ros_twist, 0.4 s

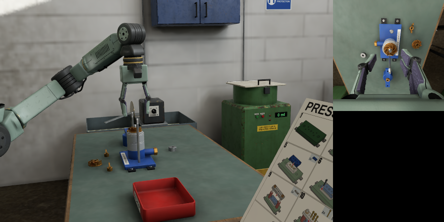R 699 -13 175, 1 1 -100, -100 -6 -1, 62. Base. Camera 582 -1113 370, 19 96 -18, 98 -20 -3

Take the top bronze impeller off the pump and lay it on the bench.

twist: {linear: {x: -0.010, y: -0.006, z: -0.108}, angular: {x: 0.00, y: -0.01, z: -0.03}}
gripper: {position: 0.022}
cmd_vel: {linear: {x: 0.000, y: 0.000}, angular: {z: 0.000}}
